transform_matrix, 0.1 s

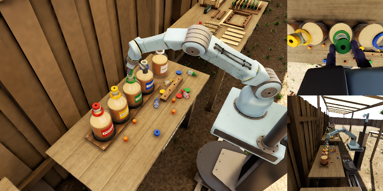R 726 173 302, 34 7 -94, 22 -97 0, 36. Base. Camera 149 845 1050, 39 -55 -74, -83 -55 -3
matrix: 0.915 0.223 0.336 0.726 0.211 -0.975 0.075 0.173 0.344 0.002 -0.939 0.302; gripper: 0.036
base: 0.000 0.000 0.000

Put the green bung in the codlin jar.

matrix: 0.915 0.223 0.337 0.726 0.210 -0.975 0.074 0.172 0.345 0.003 -0.939 0.293; gripper: 0.022
